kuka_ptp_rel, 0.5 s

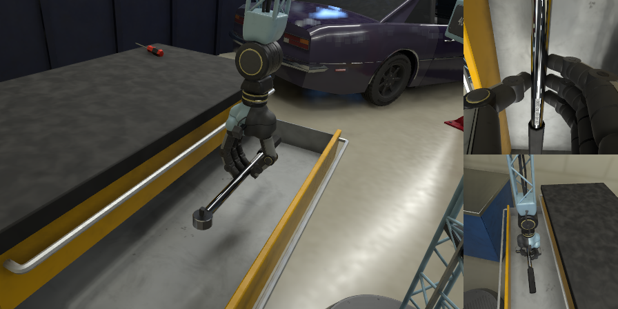R joints 1 61 -2 116 24 3 -3, 583 -21 974, 0 0 -100, 93 -38 0, 15, tips 0 -24 175, 30 15 178, 0 15 178, -30 15 178. Torso joints 866. Camera 590 754 1441, 4 -87 -49, -99 -9 8

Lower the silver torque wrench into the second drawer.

PTP_REL {A1 1.61, A2 11.97, A3 1.58, A4 -8.66, A5 -0.83, A6 -3.61, A7 -0.16}
GRIP(0.1)
